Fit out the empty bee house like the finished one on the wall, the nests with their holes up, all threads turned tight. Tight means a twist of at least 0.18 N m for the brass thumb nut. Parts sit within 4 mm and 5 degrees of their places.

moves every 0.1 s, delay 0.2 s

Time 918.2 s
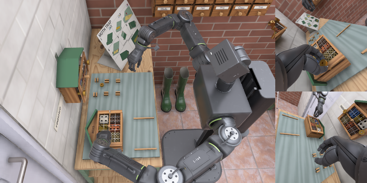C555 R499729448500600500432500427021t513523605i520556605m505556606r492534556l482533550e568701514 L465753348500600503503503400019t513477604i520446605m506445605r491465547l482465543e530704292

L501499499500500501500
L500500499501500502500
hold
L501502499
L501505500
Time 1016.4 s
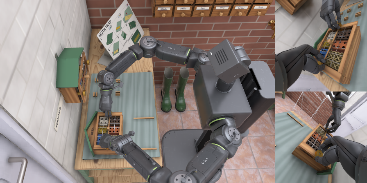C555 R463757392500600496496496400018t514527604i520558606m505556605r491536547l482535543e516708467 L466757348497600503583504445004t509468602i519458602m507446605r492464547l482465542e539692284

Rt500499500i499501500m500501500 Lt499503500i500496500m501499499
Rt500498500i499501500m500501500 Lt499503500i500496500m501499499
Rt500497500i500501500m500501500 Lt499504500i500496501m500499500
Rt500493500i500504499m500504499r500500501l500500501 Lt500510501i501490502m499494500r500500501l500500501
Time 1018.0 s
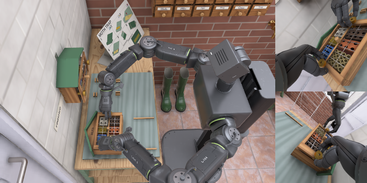C555 R463757391499600496494496400032t513517604i520562605m505562605r492534555l482533550e516708467 L464757345498600501598502480032t512483605i520439605m505438605r492466555l482467550e536690288

R502500501500501500500t500508499i500496500m500496500l500500499 L501498501499480501500t500501500i500501500m500501500r499500500l500501500
Rt500498500i501500500m500500501l500499500 L501499500i500499500l500500501
Rt500498500 Lt500505501m500500501r500500501l500500501
Ri500501500l500500501 Lt500502500
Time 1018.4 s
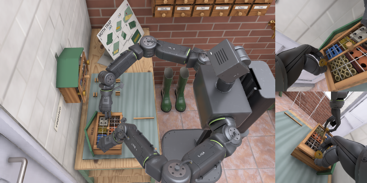C555 R463757391500600496493496400025t513522604i520559605m505559605r492534555l482533549e516707467 L464757345497600499598503517025t513478604i520441605m505440605r491467555l482467549e533688293

R501499500
hold
L499499500
R501499499 L497500500
hold
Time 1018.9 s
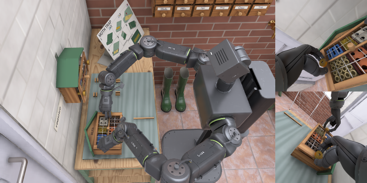C555 R463757391500600496493496400029t513519604i520560605m505560605r492534555l482533550e516707467 L464757345497600499598503518029t513481604i520440605m505440606r492467555l482467550e533688293

hold
L500499500
Rt500501500m500498500 Lt500499500i500501500m500502500
Rt500505500i500496500m500495500 Lt500495500i500505500m500506500
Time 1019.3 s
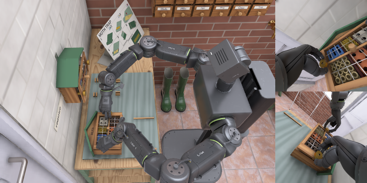C555 R463757391500600496492496400029t513519604i520560605m505560605r492534555l482533550e516707467 L463757345497600499598503518029t513481604i520440605m505440606r492467555l482467550e533689293

Rm500494500
Rt500499500i500496500m500494500 Lt500498500i500505500m500506499
Rt500499500i500496500 Lm500502499
Ri500496500m500499499 Lt501490498i500504499m500505498r500500499l500500499
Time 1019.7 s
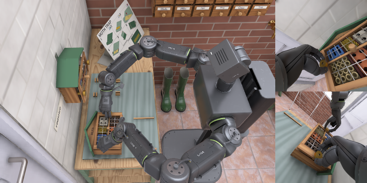C555 R463757391499600496493496400022t513521605i520557605m505555606r492534555l482533550e516707467 L463757345497600499598503518022t513479605i520444605m505445606r492467555l482467550e533689293

Rt500506499i500499500m500497499l500500499 Lt502480494i499507497m500508496r500500497l500500498
Rt501513497i499497498m500494497r500500498l500500498 Lt502475491i499509496m500511495l501500498
Rt502518495i499494498m500491497l501500498 Lt502477492r500500497l501500498
Ri499493498m500491496r500500497l501500498 L501499501500505500500t502477492i498510497m499511496l501500498
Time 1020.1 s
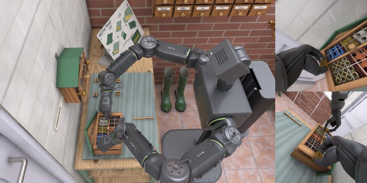C555 R463757391499600496493496400020t513521604i520554605m505553605r492534555l482533549e516707467 L463757345497600499598503518019t513477604i520446604m505446605r492467553l482467548e533689293

Rt501517495l501500498 L501499501500511500500r500500498l500500498
Ri499492498m499491496r500500498 L501499501500517500500r500500498l500500498
Rt501518495r500500498l500500498 L501499501500520501500
Rm500491496r500500498 L501499501501521501500t500477492r500500498l500499498e507501491
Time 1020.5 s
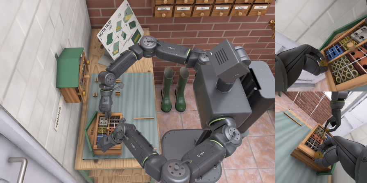C555 R463757391500600496493496400019t513522604i520554605m505553605r492534552l483533547e516707467 L463757345497600499600503509018t514477604i519446605m504447605r492467551l482467546e534689291

Rt501519494r500500498l500500498 L501499501501522500500
Rm500491496r500500498 L501499500500521500500
Rt502520494m499490496r500501498l500501498 L500499500500521500500t497478492r500499499l500499499
Ri498492497 L500499500500521501500
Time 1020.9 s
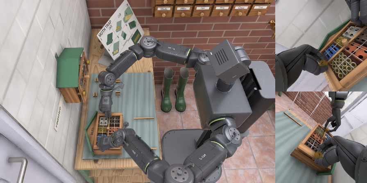C555 R463757391500600496492496400018t513522604i520553605m505552605r492533549l482533545e516707467 L463757345497600500599503485017t516477604i519447605m504447605r492467549l482466544e536689288

Rt502521493 L501499500500522500500
Ri499491497r500501499l500501499 L501499500500522500500t493478492m501510496r500499499
Ri499491497 L501499500501522500500
Rt502522492i499490497m500489495 L501499501501517501500
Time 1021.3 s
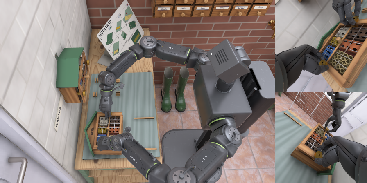C555 R463757391500600496493496400018t513522604i520554605m504552605r492534548l482534543e516707467 L463757345497600501592503461017t517477604i519446605m504448605r492466548l482465543e538691286

Rt502523492r499501499
Lt492478491m501509496r499499499
L501499502
hold
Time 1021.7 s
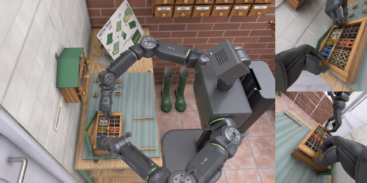C555 R463757391500600497493497400018t513522604i520553605m504552605r491536547l482535543e516707467 L463757345497600502586504449017t517477604i519446605m504448605r492465547l482465543e539693284

hold
L501499501500500500500t491477491r500499500
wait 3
Rt501518495i498493498m500492497 Lt496483495i500508498m500506498
Rt500506499i499498499m500497499 Lt497494498i500503499m500502499
Rt500499500i500501500m500501500 Lt500501500i500499500m500499500
Rt500499500m500501500 Li499499500
Rt500499500i501502500m500502500 Lt499501500i499498500m500498500
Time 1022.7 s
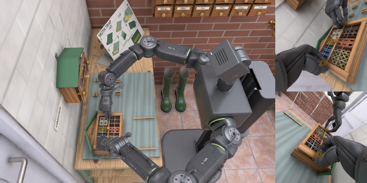C555 R463757391500600496493496400019t513521605i520554605m504552605r491536547l482535543e516707467 L463757345497600502586504449019t516478604i520446605m504448605r491464547l482465543e539693284

Rt500498500i500502500m500502500 Lt499501500i500497500m500498500
Rt500495500i500505500m500507500r500499501l500500501 Lt498504500i500495500m500493500r500501501l500500501
Rt500497500r500498503l501498502 Lt497504500i501496500r500500503l500501503
Rt500499500i500504500m501505500r500499505l501498504 Lt497502500m501495500r500501504
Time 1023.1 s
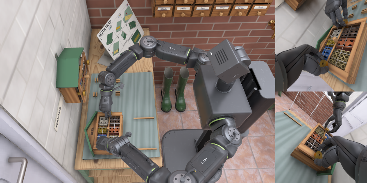C555 R463757391499600496493496400026t513518605i520557605m504556606r491535547l482535543e516707467 L463757345497600502586504449026t516481605i519442605m504444605r491464547l482465543e538693284

Rt500501500l500499503 Lt498500500r500503504l501502503
R501499500500501500500r500500502 L502499500500501500500t499499500r500502503l501501503
R501499500500508500500r500500502l500500501 L501499500499509500500r500501503l501501502
R501500501500517500500l501500501 L501499500499518500500
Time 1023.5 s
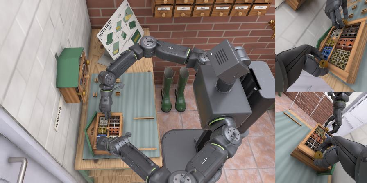C555 R463757391500600496492496400032t513517605i520561605m505561606r491534552l482533547e516707467 L463757345497600502586504448032t513483605i520439605m505439605r492467552l482467547e538693284

R501500501500534500500r500500502l501500501 L501500500499533499500r500500502l500500502
R501500501500548500500r500500502l500500501e508459508 L501499501500546500500
R502498500500556500500l500500501 L501499501501554500500
R503498500499557500500t500501500m500499500r500500502l500500502e505456490 L502499501502555501500t500499500m500501500r500500501
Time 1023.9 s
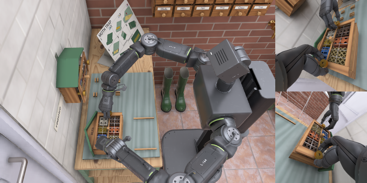C555 R463757391499600498461498408031t513517605i520561605m505561606r491534554l482533548e518701470 L463757345499600501566501425031t513483605i520439605m505439605r492467555l482467550e537699284

R503498500498549501500i500499501 L502499501502549501500t500496500i500501500m500502500
R501498500498539501500 L502499502502539501500t500499500i500499500m500501500
R500498500499526501500i500499500 L501498502501526501500i500501500
R500498500499514501500
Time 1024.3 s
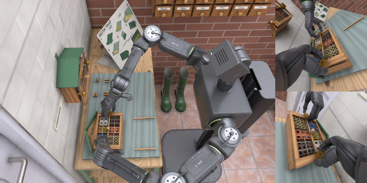C555 R464757391498600499420498439030t513518605i520561606m505561606r491534556l482533550e520690468 L463757345500600503521503402028t513481605i520440605m505440605r492467555l482467550e533706288

R501499500 Li500501500
hold
hold
hold
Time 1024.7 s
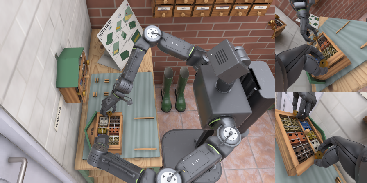C555 R463757391497600498411496454030t513518605i520560605m505560606r491534556l482533550e519688466 L463757345500600504504504400029t513481605i520440605m505440605r492467555l482467550e530709292

hold
R502500501t500503500i500497500m500497500 L501500500t500497500i500502500m500503500
Rt500505500i500495500m500494500 Lt500495500i500504500m500505500
Rt500505500i500495500 Li500504500m500505500
R501499501t500503500i500495500m500494500 Lt499500500i500504500m500505500
Rt500505499i499498500m500498499 Lt500501500i500504500m500501500
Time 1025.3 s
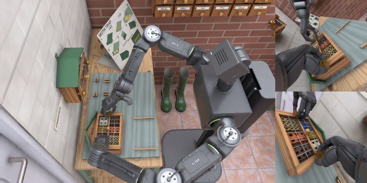C555 R464757391497600498411496454022t513521605i520556605m505556606r491534556l482533550e519689466 L463757345500600503504504400023t513479605i520443605m505444605r492467555l482467550e530709292

Rt501514496i499495498m500494497r500500498l501500498 Lt500494499i500502500m500502499
Rt502523492i498491497m500490495 Lt502483495i499505498m500506497r500500498l500500498
Rt502524491i498490496m499489495r500500497 Lt502476492i498509497m499510496l501500498
R501499501500501500500t502524491i498489496m499488495l501500498 Lt503476491i498510496m499511495r500500497
R500499501500506500500r500500498 L501499501i499511497l501500498
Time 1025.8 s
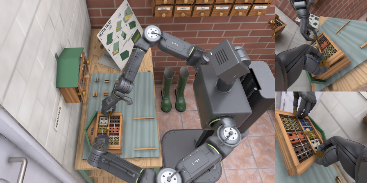C555 R464757391497600498411496454018t513523604i520554605m505554605r492534554l482533548e519689466 L463757345500600503504503400019t512477604i520445605m505445605r492467554l482467549e530709292

R500499501500512500500r500500498l500500498 Lt503481494i499510497m500509497r500500498
R500499501500517500500m500489496r500500498l500500498 Lt503484496i499508498m500507498r500500498l500500498
R501499501500519500500 Lr500500498l500500498
R501499501500520500500r500500498l500500498 Lt503484495r500500498
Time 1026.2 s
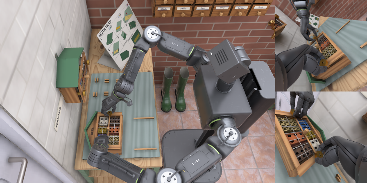C555 R464757391497600499408497461018t512523604i520554605m505554605r492534551l482533546e519688466 L463757345500600504504504400018t512476604i520445605m504446605r492467552l483467547e530709292

R500499501500520500500e497496485 Lr500500498l500499498
R500499501500520500500
R500499502500520501500t507523492m500488495r500501498l500501499
R500499502500520501500 Lr500499499l500499499
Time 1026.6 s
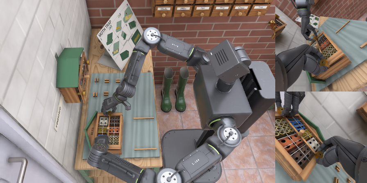C555 R464757391497600499401497484017t508524604i520553605m505554605r492534549l482533544e518687461 L463757345500600504504504400019t512476604i520444605m504446605r492467549l482466544e530709292

R501499503500520500500t510524491
R501499502500520500500
R501499501500520500500
R501499500500520500500e497499480 Lt502483494i499509497r500499499l500499499
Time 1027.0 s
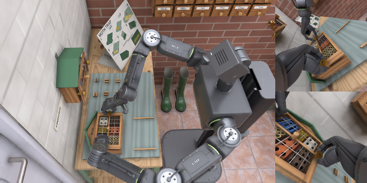C555 R463757392497600500400497506017t508524604i520554605m505553605r492535548l482534543e517687456 L463757345500600503504503400019t512476604i520445605m504446605r492466548l482465543e530709292

R501499500501518500500t512523491i498489496r500501499l500501500 Lt503480494i498510497m501508497
R501498500501513500500 Lt502482494i498509497m501507497
Lt502484495i499508498r499499499
Rt515524491i498488496r500501500
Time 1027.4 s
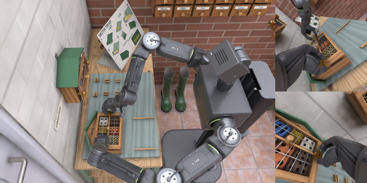C555 R463757392497600501403497526016t507524604i520554605m505553605r492535547l482535543e516687451 L463757345500600503504504400019t512477604i520445605m505446605r492465547l482465543e530709292

Lt503482494
Rm499493496 Lt503479493i498509497m499508497r500499500
Lt503477492i498510497
Rt508512497i499494498m500497499 Lt503476491i498511496m500509496
Rt500499500i500499500m501501501
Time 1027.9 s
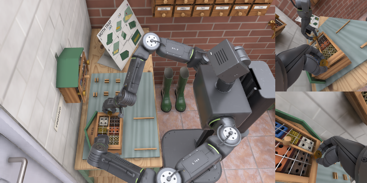C555 R464757392497600502404497528015t509525604i520554605m505550604r492536547l482535543e516687450 L463757345500600503504503400018t512477604i520446605m505447605r491464547l481464542e530709292

Ri499500500m501502501 Lt504476491
Rt500498500i500501500m500502500
R502499499t501498500i500502500m500502500
Rt501497500i500502500m500503500
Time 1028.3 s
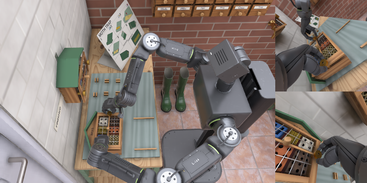C555 R463757392497600502404497528018t507523604i521555605m505551604r492536547l482535543e516686450 L463757345500600503504503400018t512477604i520446605m506447605r491464547l481464542e530709292

Rt503495500i500505500m501507500r500498502l500499502
Rt503496500m501508500r500498503l501498503
Rt503498500i500502500r500499505l501498505 Lt503480493i499510497m499507497
Rm500502500r500499504l500500503 Lt502484495i499508498m499506498
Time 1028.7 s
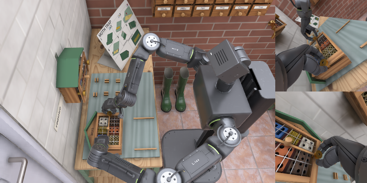C555 R463757391497600502404497528028t509519604i520560605m505558605r492535548l482534544e516686450 L463757345500600503504503400018t513477604i520445605m506447605r491464547l481464542e530709292

R501500501499496500500m500499500r500499503l500500503
R501500501499489500500t501500500r500499502
R501500502500479500500r500500502
R501499502500469500500l500500501
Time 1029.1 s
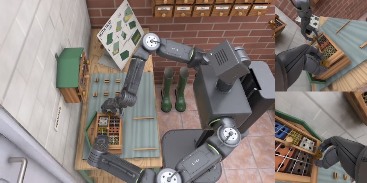C555 R463757391497600501404497526031t512517604i520561605m506561605r492533553l482533549e516687451 L463757345500600504504504400018t513476604i520445605m505447605r491464547l481464542e530709292

R501499502500463500500t501501500i499499500e505502529
R501499501499459500500t501507499i499496499m500497499r500501500l501500500
R502499500499461501500t500501500i500499500m499500500r500500501
R502499500499466501500t501506500i500497500m500497500r500500499l500500499
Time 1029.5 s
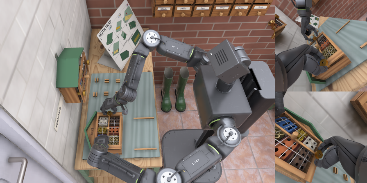C555 R463757391497600501400497492030t512518604i520560605m506560605r492533555l482533550e518687460 L463757345500600504504504400018t513476604i520445605m505447605r491464547l481464542e530709292

R502499500499476501500t500497501i500502501m500501501r500500501l500500501
R501499500499486500500
Ri500502500l500500501
R501499501500498500500
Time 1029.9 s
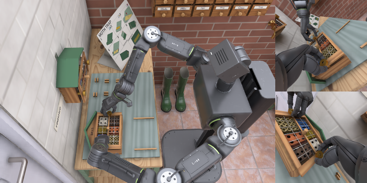C555 R464757391497600499410496457026t513521604i520559606m505559605r492534555l482533550e519689466 L463757345500600504504504400018t513476604i520445605m505447605r491464547l481464542e530709292

hold
hold
Rt500505500i500495500m500495500
hold
Rt500505500i500495500m500499500
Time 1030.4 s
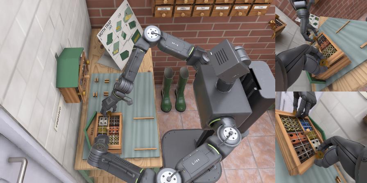C555 R464757391497600499411497454029t513518604i520560605m505560605r492534556l482533550e519689466 L463757345500600504504504400018t513476604i520445605m505447605r491464547l481464542e530709292

Rt500504500i500495500 Lt501484496i498510497
Rt500503499i500498499m500496499
Rt501513496i499493498m499491497r500500498l500500498
Rt502519494i498490497m499488496
Rr500500497l501500498
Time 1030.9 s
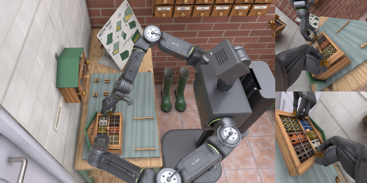C555 R464757391497600499411497454019t513524604i520555605m505557605r492534555l482533549e519689466 L463757345500600504504504400018t513476605i520445605m505447605r491464547l481464542e530709292

Rt501519494i499490497m500489496l501500498
Rt501519493i499490497r500500498
Rr500500498l500500498
Rt501520493i498490497m500489496r499500498l500500498
Rm500488496r499500498
Rt502521492i498489496r500500498l500500498
R501499500500501500500t502522492m500488495r500501498
R501500500500506500500t502522491i498488496m500487495r500501498l500501498e499497494
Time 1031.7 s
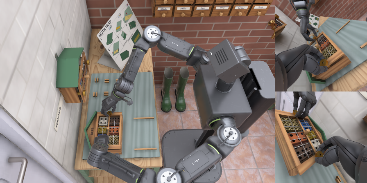C555 R464757391497600499411497454018t513525604i520554605m505556606r492533550l482533545e519689466 L463757345500600503504503400018t513476605i520444605m505446605r491464547l481464542e530709292

R500500500500511500500t502523491
R500499500500516500500r500501499
R500499501500518500500l500501499
R500499501500518500500
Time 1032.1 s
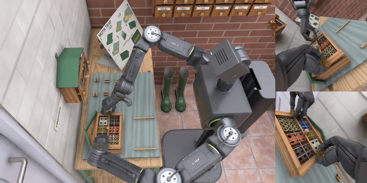C555 R464757391497600499407497463018t512524604i520553605m506556605r492535548l482534543e519688464 L463757345500600503504503400018t512476605i520444605m505446605r491464547l481464542e530709292

R501500501500518500500
R501500501500518500500t506526489i498488496m498486494r500501499
R501499501500518500500t508526489 Lt502482494i498511496m501508497
R501499501500515500500m499485494e498497487 Lt502480493i498513496m501509496
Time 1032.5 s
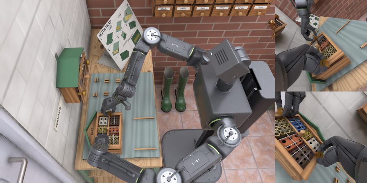C555 R463757391497600499401497483017t509525604i520553605m506557606r492535547l482535543e518688461 L463757345500600504504504400018t513476605i520444605m505446605r491464547l481464542e530709292

R501499501500511500500t510525490i497489496 Lt502478492m500510496
R501499502500508500500
R501499502500507500500t512524491 Li498514495
R501499502500507500500t509522491i498491497m498485494
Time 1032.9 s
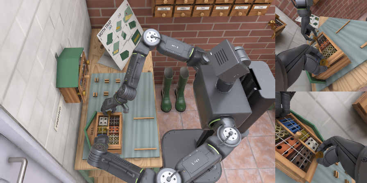C555 R463757391497600500400497496017t508525604i521552605m506557606r492536547l482535542e517687458 L463757345500600504504504400018t513475604i519444605m505446605r491464547l481464542e530709292

R501499503500507500500t504521492m498486494
R501500503500507500500t503520492i498492497
R501499503501507500500t497516494i498492497m500485493
R501499504501506500500t497517493
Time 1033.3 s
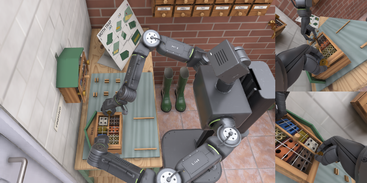C555 R463757390497600500400497504012t519529603i520550604m505557606r492536547l482535542e517687456 L463757345500600504504504400018t512475604i519444605m505446605r491464547l481464542e530709292

R501499504500506500500
R501499504500506500500t496518493m498484493
R501499504500506500500
R502499504500505500500
